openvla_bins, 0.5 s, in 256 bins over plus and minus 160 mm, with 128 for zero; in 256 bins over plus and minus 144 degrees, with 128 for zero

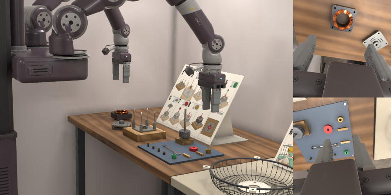R 224 35 1608, -1 98 18, 49 17 -86, 40. L -120 -87 2131, -2 98 18, 49 17 -86, 94. Base. Camera 493, 2 -98 -18

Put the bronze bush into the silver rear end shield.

127 164 135 128 128 128 108 127 164 135 128 128 128 255 128 128 128
